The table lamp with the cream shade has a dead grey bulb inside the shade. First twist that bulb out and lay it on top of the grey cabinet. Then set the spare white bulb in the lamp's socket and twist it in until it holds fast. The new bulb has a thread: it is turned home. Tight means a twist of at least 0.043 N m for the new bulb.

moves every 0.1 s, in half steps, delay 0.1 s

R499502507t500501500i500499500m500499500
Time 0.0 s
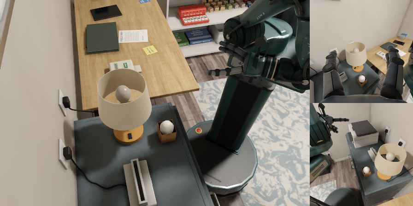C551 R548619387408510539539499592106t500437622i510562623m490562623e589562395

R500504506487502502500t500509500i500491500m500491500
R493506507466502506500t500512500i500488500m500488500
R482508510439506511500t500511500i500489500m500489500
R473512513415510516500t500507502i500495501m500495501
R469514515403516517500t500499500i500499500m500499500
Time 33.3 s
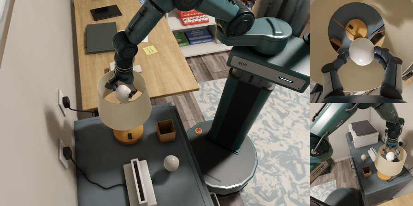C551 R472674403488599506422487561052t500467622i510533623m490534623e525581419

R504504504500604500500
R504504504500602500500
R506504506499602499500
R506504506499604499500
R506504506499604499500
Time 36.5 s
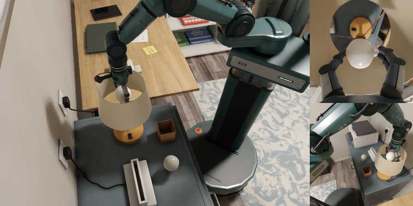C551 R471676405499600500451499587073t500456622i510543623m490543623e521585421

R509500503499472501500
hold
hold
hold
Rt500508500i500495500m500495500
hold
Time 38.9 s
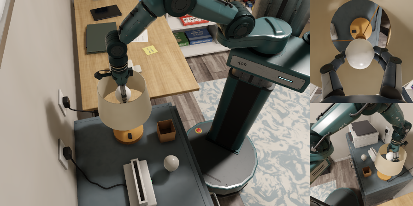C551 R472677405500600500488500599056t500461622i510531623m490531623e521585420

R509500503500612500500
R510500501500602500500
R507500501500576500500e490532479
R506500503500538500500
hold
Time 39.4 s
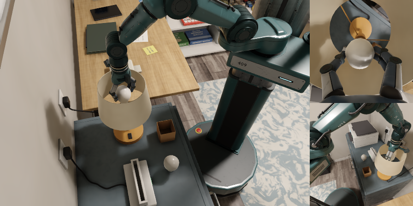C551 R472677404500600500572499569056t500460622i510531623m490531623e521585418

hold
hold
R507500501500522500500
R507500501500540500500
R507500501500532500500
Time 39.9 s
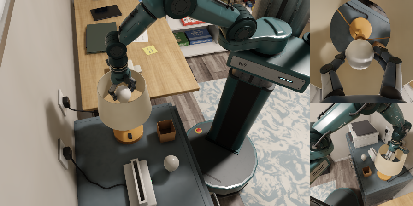C551 R472677404501600500579499562056t500461622i510531623m490531623e521585418

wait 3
Rt500502500i500499500m500498500
Rt500499500i500499500m500499500
Rt500498500i500502500m500502500
R509500503t500497500i500503500m500503500
Rt500496500i500504500m500504500
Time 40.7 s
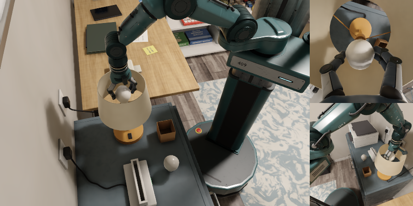C551 R472677404501600500587499550059t500459622i510532623m490533623e521586418

Rt500492500i500511500m500511500
Rt500490500i500515500m500515500
Rt500494500i500513500
hold
hold
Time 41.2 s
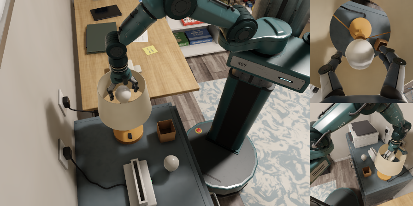C551 R472677404501600500587499550083t500450622i510547623m490547623e521585418

hold
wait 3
R506490503500498503500
R506472503499496504500
R507450501497494509500
R509430503497492511500
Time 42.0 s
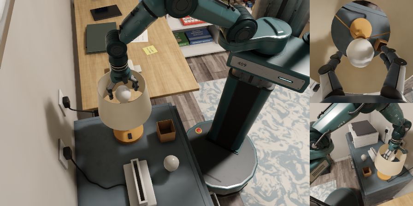C551 R472674404499600500586500551085t500450622i510549623m490549623e523583418

R509418503496490516500
R513414504496488518500
R523416505498482526500
R536418509499478533500
R547420512498474540500
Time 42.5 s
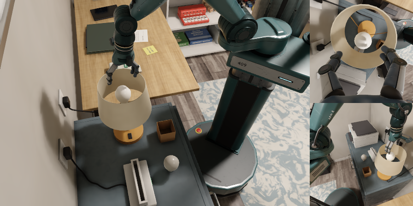C551 R474653404483598497579515560085t500450622i510549623m490549623e536568421

R558422515499470544500
R558432517502472544500e591468513
R547446515502480535500
R528466511502488521500
R511486505
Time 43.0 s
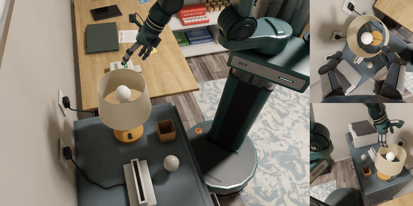C551 R486634407449586490552540576085t500450622i510549623m490549623e566555429

R503498506500498500500
hold
hold
hold
hold
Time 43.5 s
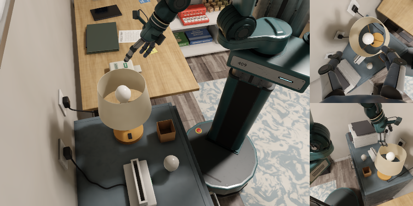C551 R487633407447584490549541577085t500450622i510549623m490549623e569555430

hold
R500498506
hold
hold
R503500508
